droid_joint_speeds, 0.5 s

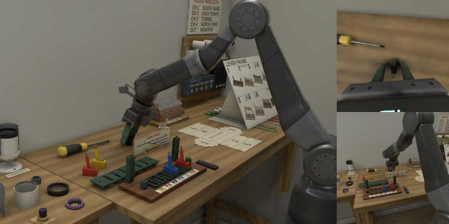R joints -5 43 78 -4 39 10, 683 -23 24, 35 -1 -94, -4 -100 0, 42. Torso joints 376. Base. Camera 104 1080 486, 36 -89 -28, -92 -39 8

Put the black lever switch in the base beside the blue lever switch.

[0.00, 0.00, 0.00, 0.00, 0.01, 0.00, 1.00, 0.000, 0.000, 0.000, 0.000]
